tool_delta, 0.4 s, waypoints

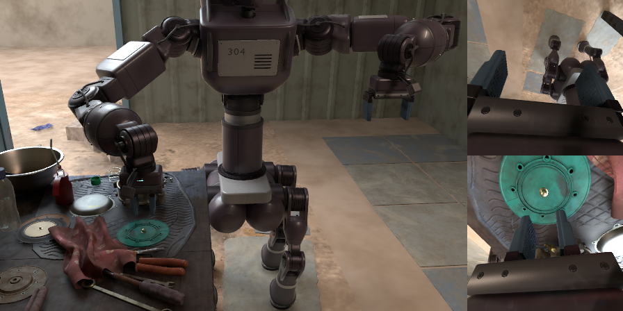R -217 529 957, -1 100 2, -100 0 -8, 30. L 411 355 1159, 0 100 0, -100 0 -8, 94. Camera 1341, 0 38 93, 100 0 0

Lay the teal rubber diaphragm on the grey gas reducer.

R519503524500501500500 L500500500
